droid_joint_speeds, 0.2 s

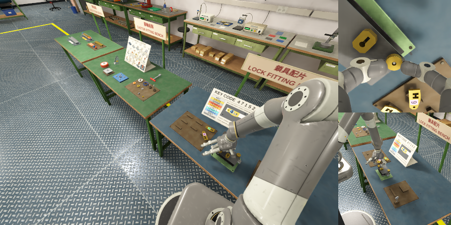R joints 0 37 10 124 -23 23 -103, 484 66 76, 0 0 -100, -52 85 0, 18, tips 0 -22 159, 30 125 157, 0 19 161, -30 125 157. Torso joints 930. Base. Camera 6 196 902, 55 33 -77, 51 -86 0

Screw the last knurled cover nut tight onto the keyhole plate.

[0.00, 0.00, 0.00, 0.00, 0.00, 0.00, 0.00, 1.00, 0.000, 0.070, -0.032, 0.000, -0.034, 0.031, 0.000, -0.102, -0.061, 0.000, -0.036, 0.028, 0.000, 0.000, 0.000, 0.00]
